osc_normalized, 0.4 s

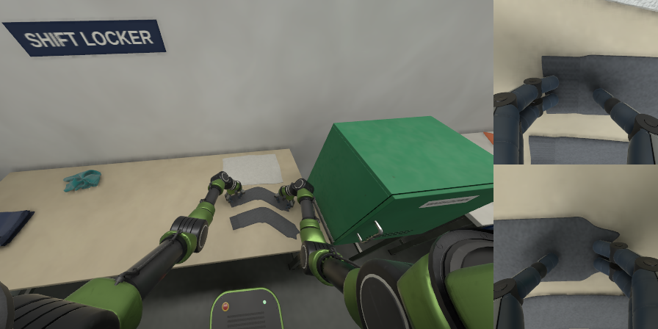R 589 -275 818, 0 0 -100, -58 -81 0, 40, tips 0 -29 145, 12 28 147, -12 28 147. L 646 18 825, 0 0 -100, 26 -96 0, 39, tips 0 29 145, 12 -28 147, -12 -28 147. Base. Head -5 48. Camera 114 -8 1731, 66 -6 -75, -9 -100 0

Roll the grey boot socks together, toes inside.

[0.000, -0.004, -0.011, 0.000, 0.000, 0.000, 0.36, 0.000, 0.000, 0.000, 0.000, 0.000, -0.007, 0.000, 0.000, 0.000, -0.006, 0.004, -0.011, 0.000, 0.000, 0.000, 0.38, 0.000, 0.000, 0.000, 0.000, 0.000, 0.000, 0.000, 0.000, 0.000, 0.000, 0.000, 0.000, 0.000, 0.000]
